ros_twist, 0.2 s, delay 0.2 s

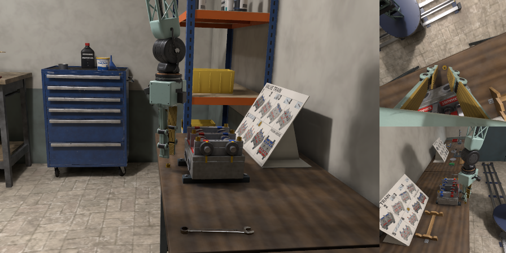R 276 -620 67, -1 0 -100, 85 -52 -1, 34. Base. Camera -879 -543 427, 96 -13 -23, -12 -99 3

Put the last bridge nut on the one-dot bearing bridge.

twist: {linear: {x: 0.001, y: -0.003, z: -0.014}, angular: {x: 0.03, y: 0.00, z: 0.01}}
gripper: {position: 0.034}
cmd_vel: {linear: {x: 0.000, y: 0.000}, angular: {z: 0.00}}
